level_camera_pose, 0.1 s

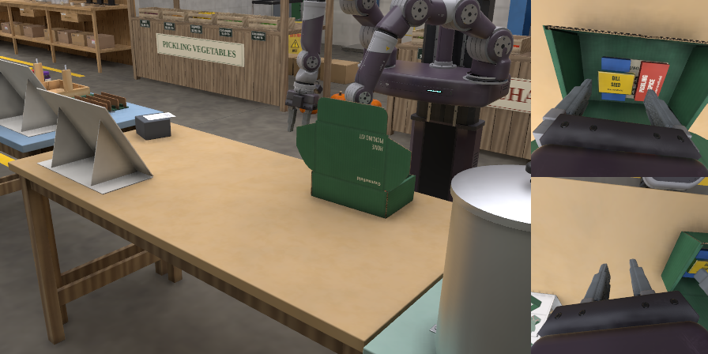R 102 511 1740, -15 99 -8, 89 10 -44, 36. L 261 577 1538, -1 100 0, 70 0 -72, 93. Base. Camera 662, 0 36 93, 100 0 0
R525628685485599492589510456036 L565644635499600500570500428093 B500500500

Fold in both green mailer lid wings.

R524619676486599493597512481036 L572632632496600500551502414093
